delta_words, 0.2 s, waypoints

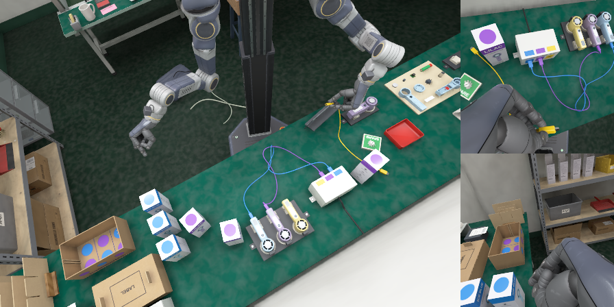R -428 805 406, 5 71 -71, -100 1 -6, 0, tips 21 44 80, 17 46 124, 7 44 74, -10 40 66, -22 39 60. L 304 810 580, -74 62 25, -34 -67 66, 0, tips 15 -35 124, 19 -52 126, 5 -42 111, -10 -41 57, -22 -41 51. Base. Camera 1111, -11 90 43, 99 12 0

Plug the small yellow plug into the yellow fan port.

R right 0 tipaway 0t500500500i499502501m500500500r500499501l500500500 L left 42 up 25 away 16 tipaway 4 ccw 4 tipleft 4t503483494i501517492m500500500r500500500l500500500 B500500500
